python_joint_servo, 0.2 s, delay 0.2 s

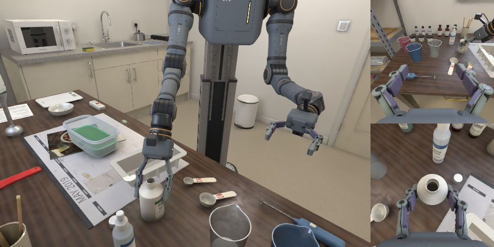R joints 32 7 53 0 -44 9, 718 -308 70, 64 -12 -76, -18 -98 0, 63. L joints 10 0 83 64 -46 111, 639 69 171, 72 -64 -28, -67 -74 0, 106. Torso joints 793. Camera 1157 -243 501, -89 4 -45, 3 100 2
right.servo_j([0.553, 0.125, 0.931, 0.006, -0.776, 0.154])
right.gripper.move(0.063)
left.servo_j([0.170, -0.002, 1.455, 1.116, -0.795, 1.933])
left.gripper.move(0.106)
torso.move(0.793)

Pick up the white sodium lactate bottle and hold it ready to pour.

right.servo_j([0.527, 0.129, 1.053, 0.015, -0.863, 0.145])
right.gripper.move(0.055)
left.servo_j([0.167, -0.002, 1.459, 1.117, -0.795, 1.934])
